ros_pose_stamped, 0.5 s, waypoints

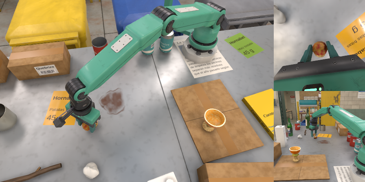R 662 -174 40, 13 -4 -99, 11 -99 5, 46. Camera 771 146 681, -45 -33 -83, -58 82 -1
pose: {position: {x: 0.6624, y: -0.1745, z: 0.0402}, orientation: {x: 0.996, y: 0.056, z: 0.066, w: 0.021}}
gripper: {position: 0.0464}

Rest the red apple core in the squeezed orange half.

pose: {position: {x: 0.6593, y: -0.1702, z: 0.0634}, orientation: {x: 0.996, y: 0.056, z: 0.072, w: 0.023}}
gripper: {position: 0.0425}
